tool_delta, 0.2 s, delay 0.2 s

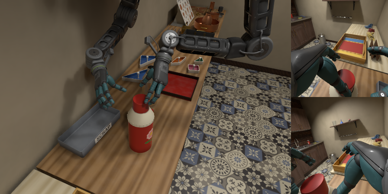R -88 496 611, 72 59 -37, -25 -29 -92, 96, tips 13 -26 114, 21 120 115, 4 121 115, -13 122 112. L 11 482 625, -52 84 -14, -25 1 97, 96, tips 15 9 124, 24 -102 126, 6 -103 125, -10 -40 66. Base. Camera 802, 2 63 78, 100 -3 0

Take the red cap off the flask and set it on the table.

R435429559477510537500t502499499i500500500m500500500r500500500 L478515495506509489499t500500501i500500500r500500500 B500500500
